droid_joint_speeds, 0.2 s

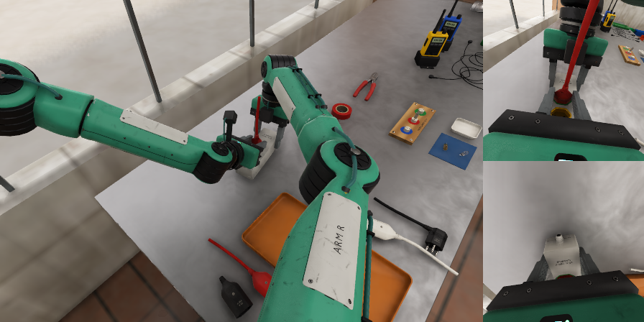R joints 76 16 -74 39 83 -98 -136, 755 -206 28, -24 10 -97, -38 -92 0, 58. L joints 94 -4 -123 81 -159 50 109, 706 -180 64, 81 -35 -47, -40 -92 0, 34. Torso joints 634. Camera 162 -254 622, 64 14 -76, 16 -99 -4

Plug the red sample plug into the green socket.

[0.01, -0.01, 0.00, -0.02, 0.00, -0.01, -0.01, 0.57, -0.03, -0.04, -0.07, -0.05, -0.04, -0.03, 0.08, 0.77, -0.006]
